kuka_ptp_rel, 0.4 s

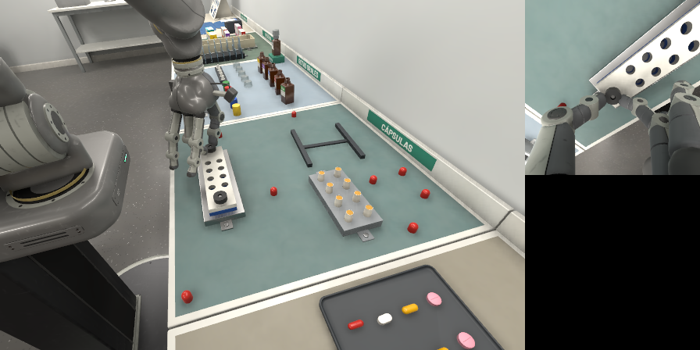R joints 81 15 103 140 -35 53 157, 360 91 59, 0 0 -100, -68 -73 0, 17, tips 0 -21 175, 30 103 174, 0 20 177, -30 95 176. Torso joints 665. Base. Camera 361 -472 407, 18 74 -65, 96 -28 -6

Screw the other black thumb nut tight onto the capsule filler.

PTP_REL {A1 0.04, A2 0.29, A3 0.16, A4 0.05, A5 0.16, A6 0.24, A7 0.03}
GRIP(2.3)
